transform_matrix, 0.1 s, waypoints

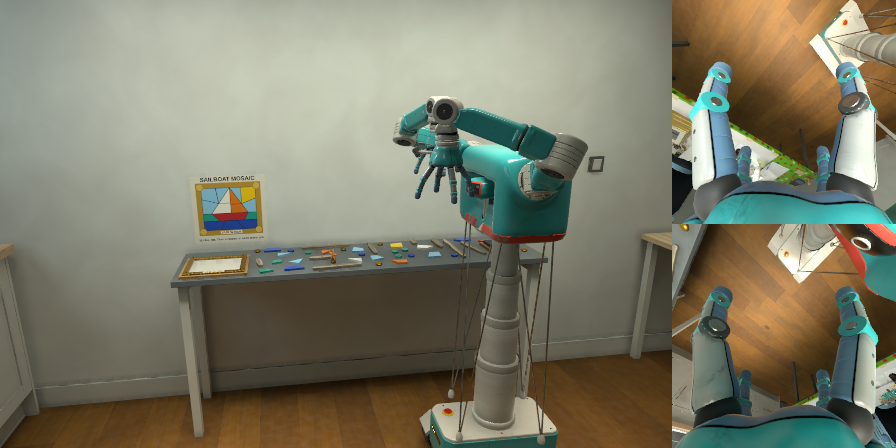R 287 33 487, 0 0 -100, 0 100 0, 126, tips 0 -73 123, 72 0 123, 0 72 123, -72 0 123. L 388 428 485, 0 0 -100, 0 -100 0, 126, tips 0 73 123, 73 0 123, 0 -73 123, -73 0 123. Base. Camera 791 1624 738, -9 -96 -26, -99 10 -2
right matrix: -1.000 0.001 0.001 0.287 0.001 1.000 0.000 0.033 -0.001 0.000 -1.000 0.487; gripper: 0.126; thumb: 0.000 -0.073 0.123; index: 0.072 0.000 0.123; middle: 0.000 0.072 0.123; ring: -0.072 0.000 0.123
left matrix: 1.000 0.000 -0.001 0.388 0.000 -1.000 -0.001 0.428 -0.001 0.001 -1.000 0.485; gripper: 0.126; thumb: 0.000 0.073 0.123; index: 0.073 0.000 0.123; middle: 0.000 -0.073 0.123; ring: -0.073 0.000 0.123
base: 0.000 0.000 0.000

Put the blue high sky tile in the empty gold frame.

right matrix: -1.000 -0.001 -0.002 0.287 -0.001 1.000 0.000 0.032 0.002 0.000 -1.000 0.486
left matrix: 1.000 0.000 -0.001 0.389 0.000 -1.000 -0.001 0.428 -0.001 0.001 -1.000 0.484
base: -0.056 0.000 0.000
